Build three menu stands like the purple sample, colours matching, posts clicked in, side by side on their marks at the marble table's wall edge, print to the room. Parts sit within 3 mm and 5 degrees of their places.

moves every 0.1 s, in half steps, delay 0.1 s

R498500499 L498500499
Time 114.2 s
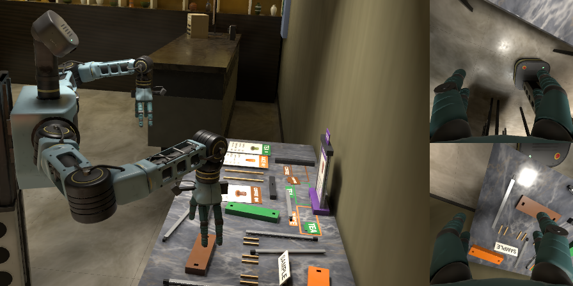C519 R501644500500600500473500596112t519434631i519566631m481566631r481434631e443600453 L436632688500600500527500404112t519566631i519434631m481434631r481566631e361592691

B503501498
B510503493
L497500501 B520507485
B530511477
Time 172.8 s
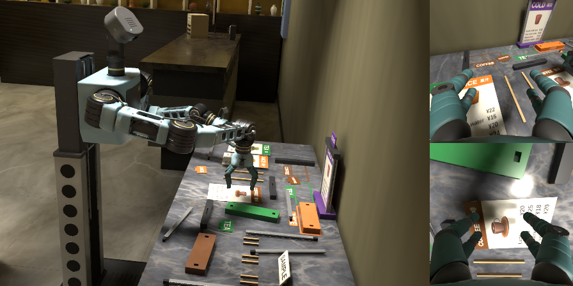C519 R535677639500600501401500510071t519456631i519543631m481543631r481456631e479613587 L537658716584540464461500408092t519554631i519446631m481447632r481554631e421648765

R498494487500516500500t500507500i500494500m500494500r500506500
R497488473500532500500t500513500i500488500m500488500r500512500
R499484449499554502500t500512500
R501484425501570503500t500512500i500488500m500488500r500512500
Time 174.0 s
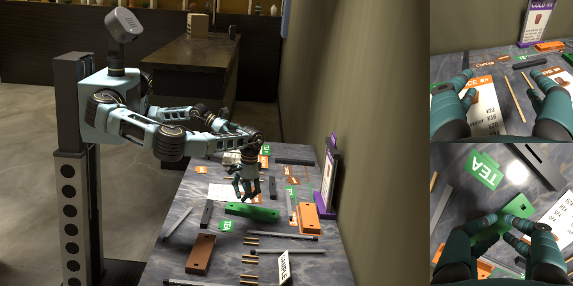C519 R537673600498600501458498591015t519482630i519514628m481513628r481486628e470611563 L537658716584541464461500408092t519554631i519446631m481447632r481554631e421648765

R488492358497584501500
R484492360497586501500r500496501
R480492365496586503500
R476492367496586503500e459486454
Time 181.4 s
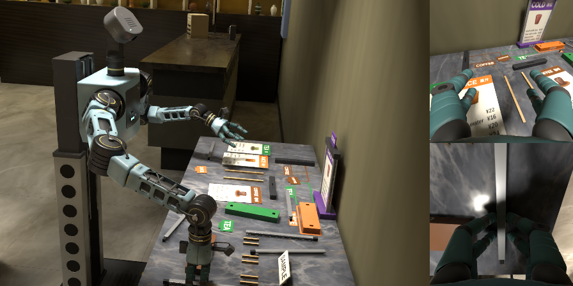C519 R499689503500600500489500401012t519487631i519514631m481517631r481485631e432611535 L537657716584541464461500408092t519554631i519446631m481447632r481554631e421648765

Rt500520489i500470482m500470484r500529484
Rt500530480i500456464m500456467r500543467
R499502502t500532478i500454459m500457464r500542464
R499500502t500531478
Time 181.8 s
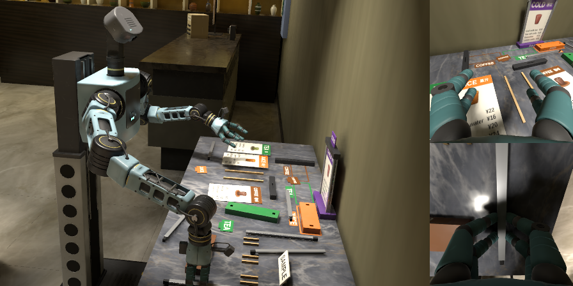C519 R499689503501600500488500401007t519490629i519512630m481512629r481489629e432611535 L537657716584541464461500408092t519554631i519446631m481447632r481554631e421648765

R499492502i500455461r500541465
R499478502t500530479i500455460
R499456502i500455459
R499438502
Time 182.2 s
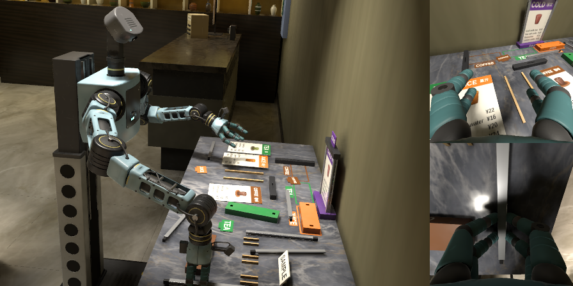C519 R499687503500600500488500401006t519490629i519512630m481512629r481489629e432611534 L537658716584541464461500408092t519554631i519446631m481447632r481554631e421648765

R498446503
R496464503
R499484502
hold
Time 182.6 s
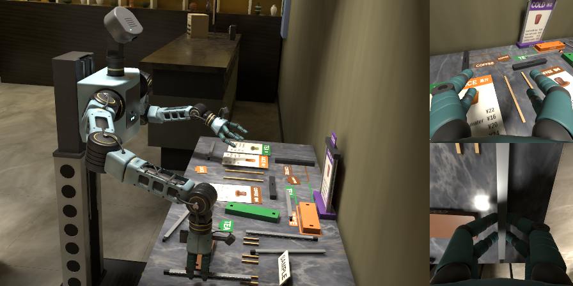C519 R499680503500600500488500401006t519490629i519512630m481512629r481489629e430609533 L537657716584541464461500408092t519554631i519446631m481447632r481554631e421648765

hold
hold
R505470507499490490500
R514440515498480478500
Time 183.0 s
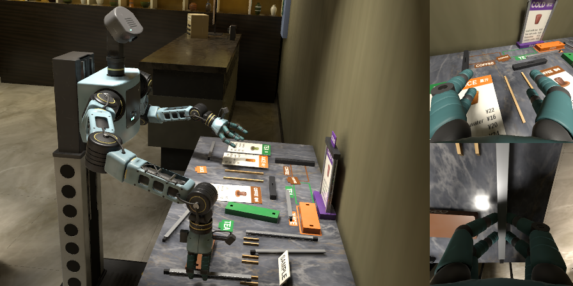C519 R499680503501600500489500401006t519490629i519512630m481512629r481489629e430608533 L537657716584541464461500408092t519554631i519446631m481447632r481554631e421648765

R529404530498466462500
R542384547498456451500
R560380564500450443500
R576388577505446438500
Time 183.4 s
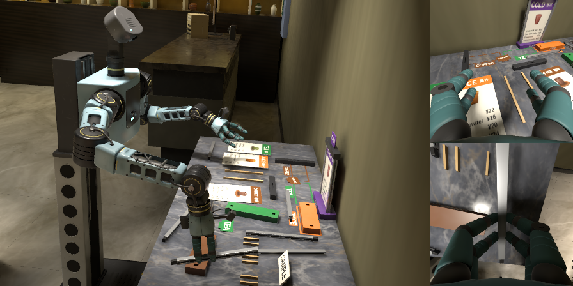C519 R506664509523597501510499400006t519490629i519512630m481512629r481489629e420603531 L537657716584541464461500408092t519554631i519446631m481447632r481554631e421648765

R591408590509448439500
R603428599513450441500
R612448607514456443500
R617464610517462445500
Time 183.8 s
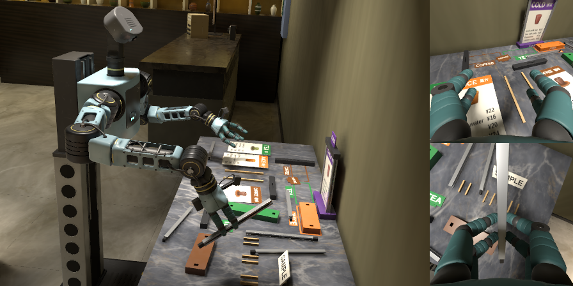C519 R521652523550585516535496407006t519490629i519512630m481512629r481489629e419602531 L537657716584541464461500408092t519554631i519446631m481447632r481554631e421648765

R623480613520470449500e557522509
R623492613521476450500
R624502614522482453500
R624510614523490455500t500529480i500455458m500457463
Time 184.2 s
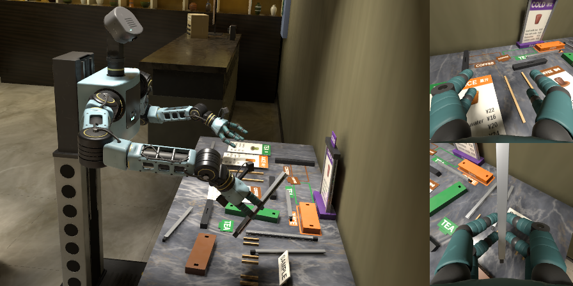C519 R541649541567567532548494412006t519490629i519512630m481512629r481489629e428606533 L537657716584541464461500408092t519554631i519446631m481447632r481554631e421648765

R624518614522498457500
R624524614524506458500
R624530614524514458500
R624534611525524456500
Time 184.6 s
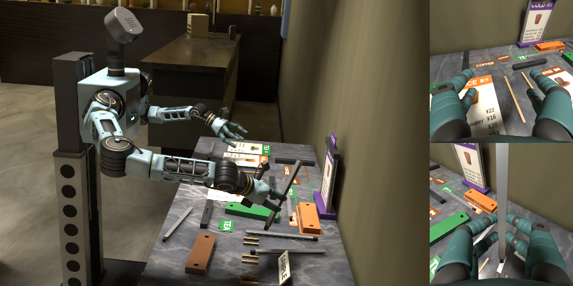C519 R561652558580546539547494412006t519490629i519512630m481512629r481489629e442615539 L537657716584541464461500408092t519554631i519446631m481447632r481554631e421648765

R622538610523536455500
R618542608523548455500
R607540599520560456500e579590620
R591536588517566457500e574586638
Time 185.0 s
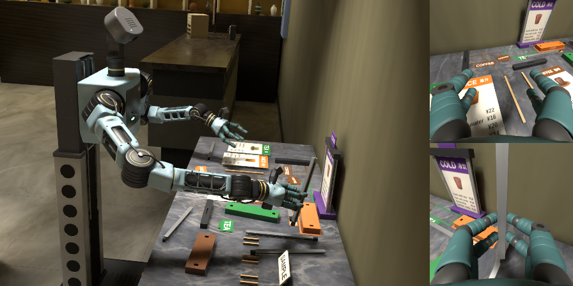C519 R581657574594521525526497404006t519490629i519512630m481512629r481489629e454629553 L537657716584541464461500408092t519554631i519446631m481447632r481554631e421648765

R567530568512564463500e560570637
R543524550507554472500
R524516534503540479500
R512510523501528487500
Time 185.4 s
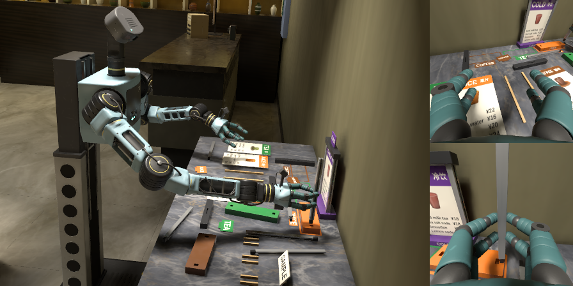C519 R591660582600504496496500400006t519490629i519512630m481512629r481489629e463638571 L537658716584541464461500408092t519554631i519446631m481447632r481554631e421648765

R506506515500518491500
R502502508
hold
hold
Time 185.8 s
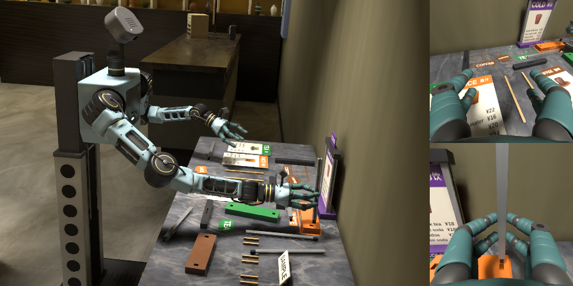C519 R592661583599500489489500401006t519490629i519512630m481512629r481489629e465639577 L537658716584541464461500408092t519554631i519446631m481447632r481554631e421648765

R497498501500502500500
hold
hold
hold
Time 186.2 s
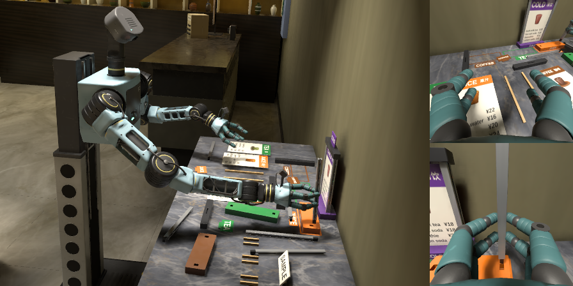C519 R592661584599500488488500401006t519490629i519512630m481512629r481489629e465639577 L537658716584541464461500408092t519554631i519446631m481447632r481554631e421648765

Rt500529481i500455458
hold
hold
hold
hold
R497498498
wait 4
R494498499
R491498500501500503500
R488500500500500504500
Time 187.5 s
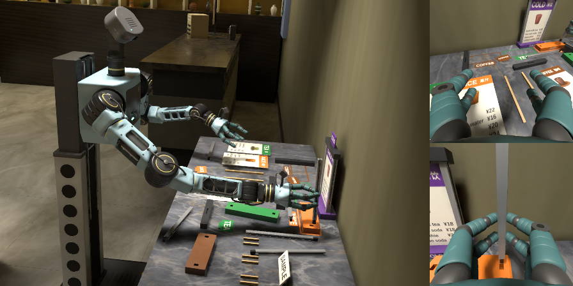C519 R592661583599500488488500401006t519490629i519512630m481512629r481489629e465639576 L537658716584541464461500408092t519554631i519446631m481447632r481554631e421648765

R489500503
R492502502498500503500
R494506499
R497510498
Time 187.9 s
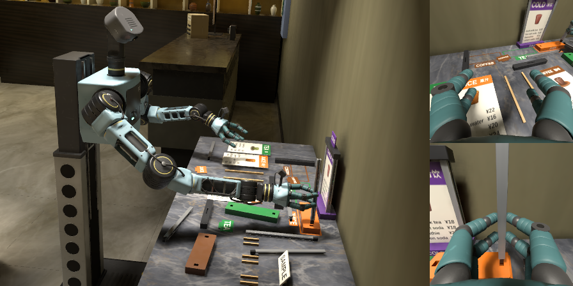C519 R591662584599502488488499401006t519490629i519512630m481512629r481489629e464640575 L537658716584541464461500408092t519554631i519446631m481447632r481554631e421648765

R497512498
R497512501
R497512501
R497512501
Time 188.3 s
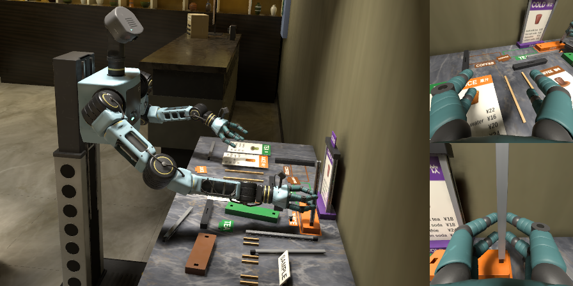C519 R591664584599503488488499401006t519490629i519512630m481512629r481489629e464640576 L537658716584541464461500408092t519554631i519446631m481447632r481554631e421648765

R497512501
R498512499t500528482i500455457
R497512498
R497508498
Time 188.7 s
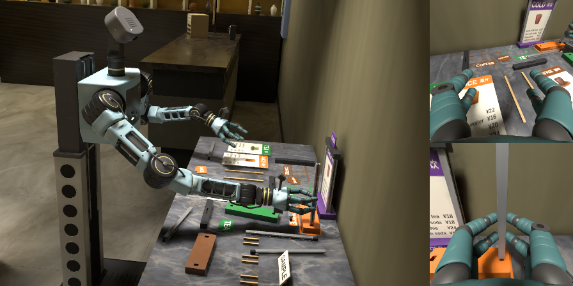C519 R591666584599502488488499401006t519490629i519512630m481512629r481489629e464640578 L537658716584541464461500408092t519554631i519446631m481447632r481554631e421648765

hold
hold
hold
R496502500
R496506500
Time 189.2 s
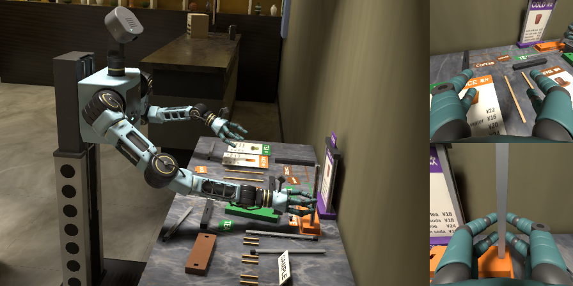C519 R591667584599502488488499401006t519490629i519512630m481512629r481489629e464640578 L537658716584541464461500408092t519554631i519446631m481447632r481554631e421648765

R496510500
R498514499
R498518499
R498522499
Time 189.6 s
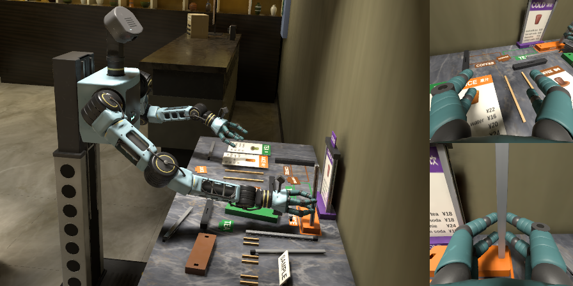C519 R591667584599501487487499401006t519490629i519512630m481512629r481489629e465640579 L537657716584540464461500408092t519554631i519446631m481447632r481554631e421648765

hold
hold
Rt499530479i500456461r500541464
hold
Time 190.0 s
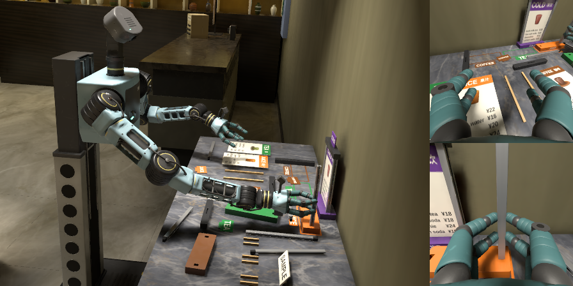C519 R591667584599501487487499401006t519490629i519512630m481512629r481489629e466639581 L537658716584540464461500408092t519554631i519446631m481447632r481554631e421648765

hold
R494514499
R494508499
R494502499
R494496499
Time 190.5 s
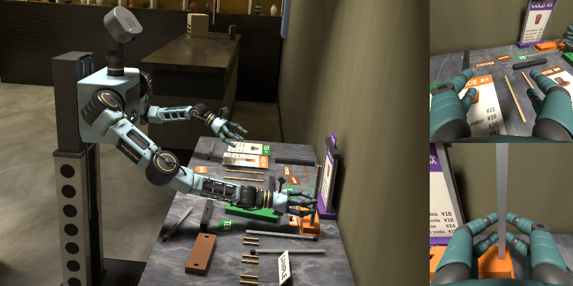C519 R591667584599502487487499401006t519490629i519512630m481512629r481489629e466640580 L537658716584541464461500408092t519554631i519446631m481447632r481554631e421648765

R493494501
R493494501
R493494501
hold
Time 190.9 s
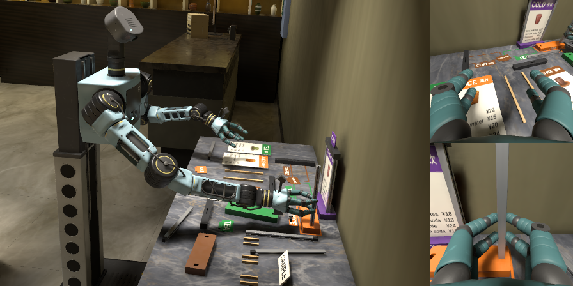C519 R591667584599503487487499401006t518490629i519512630m481512629r481489629e464641578 L537658716584541464461500408092t519554631i519446631m481447632r481554631e421648765

hold
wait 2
R496498500
R496502500
hold
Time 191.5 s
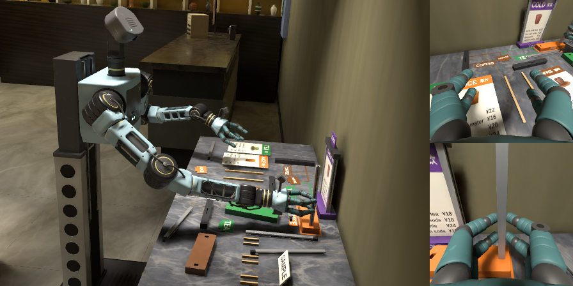C519 R591667584599503487487499401006t518490629i519512630m481512629r481489629e464641578 L537658716584541464461500408092t519554631i519446631m481447632r481554631e421648765

Rt500524485i500463473m500465475r500534475
Rt500509496i500486494m500486494r500513494
Rt500499500i500501500m500501500r500499500
Rt500497500i500503500m500503500r500497500
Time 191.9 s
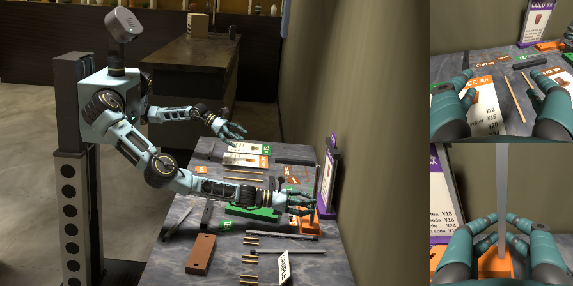C519 R591667584599503487487499401008t518489629i519513630m481513630r481488629e464641579 L537658716584541464461500408092t519554631i519446631m481447632r481554631e421648765

Rt500495500i500504500m500504500r500495500
Rt500488501i500510500m500510500r500489501
Ri500510500m500511500
Ri500507500m500507501
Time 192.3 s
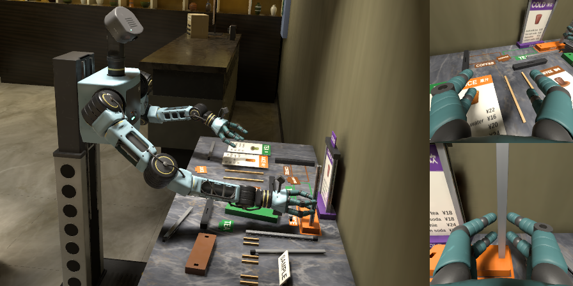C519 R590668584599503488488499401023t518480630i519520631m481520630r481481630e464641578 L537658716584541464461500408092t519554631i519446631m481447632r481554631e421648765

Rr500496501
hold
R496498500
R488498500
R478498502
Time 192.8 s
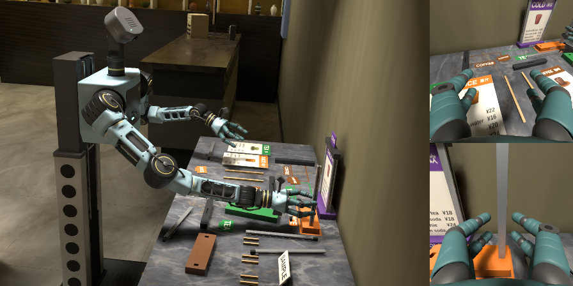C519 R590668584599503488488499401033t518475630i519525631m481525631r481476631e464641578 L537658716584541464461500408092t519554631i519446631m481447632r481554631e421648765

R469496503
R460496503
R453496506
R451498505
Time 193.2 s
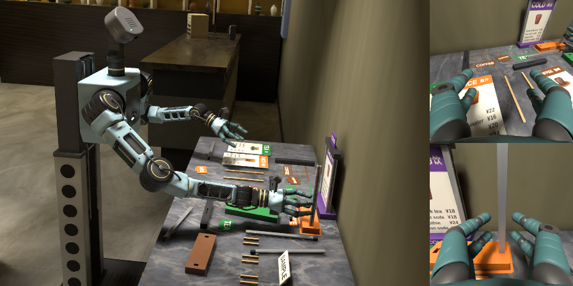C519 R586667584599503487488499401033t518475630i519525631m481525631r481475631e459644574 L537658716584541464461500408092t519554631i519446631m481447632r481554631e421648765

R461496503e474508469
R474496501
hold
hold
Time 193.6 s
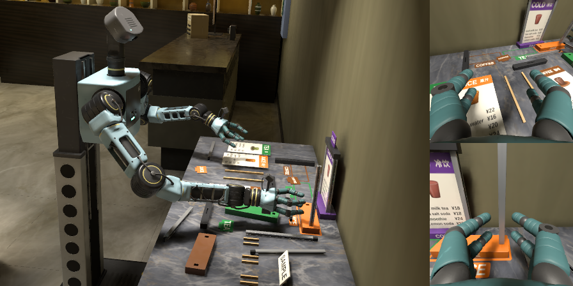C519 R580667585599503488488499401033t518475630i519525631m481525631r481475631e455645569 L537658716584541464461500408092t519554631i519446631m481447632r481554631e421648765

hold
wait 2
R479488481
R459476463
R432460437
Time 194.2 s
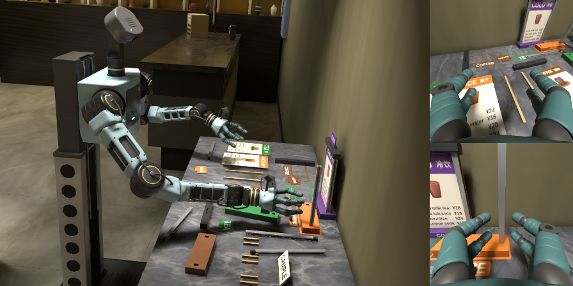C519 R579667584599503488488499401033t518475630i519525631m481525631r481475631e453645566 L537658716584541464461500408092t519554631i519446631m481447632r481554631e421648765

R413448421
R403440411
R400438409
R411444422
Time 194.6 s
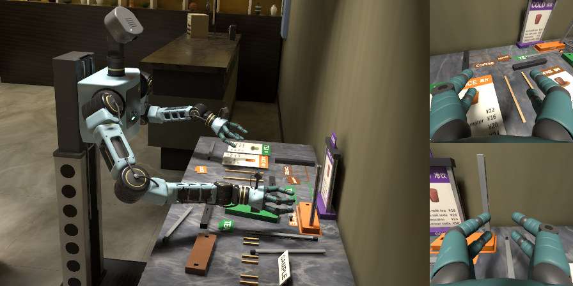C519 R566659572599503487487499401033t518475630i519525631m481525631r481475631e439640551 L537657716584541464461500408092t519554631i519446631m481447632r481554631e421648765

R429454439
R455470461
hold
R491492492
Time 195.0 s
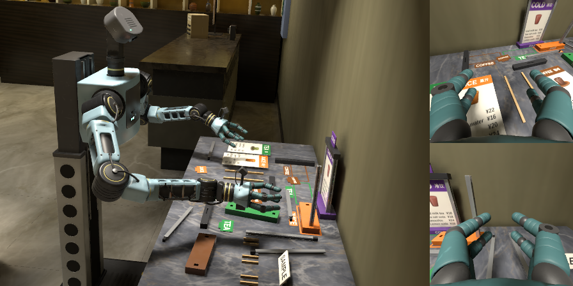C519 R555653563599503488488499401033t518475630i519525631m481525631r481475631e431634543 L537657716584541464461500408092t519554631i519446631m481447632r481554631e421648765

hold
hold
hold
B503499500
B512495500
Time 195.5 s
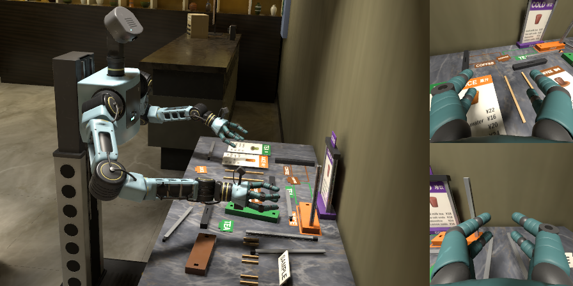C519 R555652562599503488488499401033t518475630i519525631m481525631r481475631e431634542 L537657716584541464461500408092t519554631i519446631m481447632r481554631e422648765

B524489500
B537484500
B547480500
B554477500
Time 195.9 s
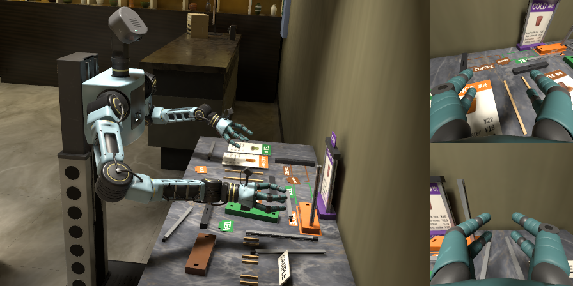C519 R565652557599502488488499401033t518475630i519525631m481525631r481475631e444634535 L547657710584540464461500408092t519554631i519446631m481447632r481554631e435648758

B556475500
B556476500
B552478500
B546480501
